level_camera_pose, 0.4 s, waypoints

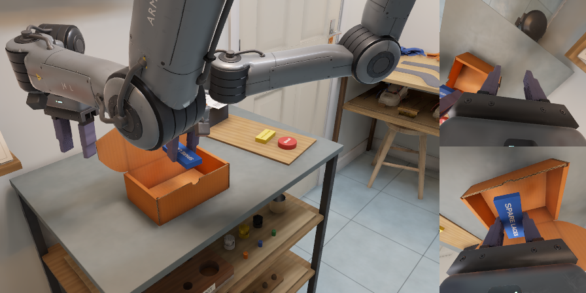R -93 402 715, -15 97 21, -80 1 -59, 41. L -298 353 647, -4 100 -4, -92 -2 40, 50. Base. Camera 522, -1 48 88, 100 2 0
R477601429485597521420501441041 L425588412496600496408498540050 B500500500

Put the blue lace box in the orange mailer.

R466611421483597519426500432036
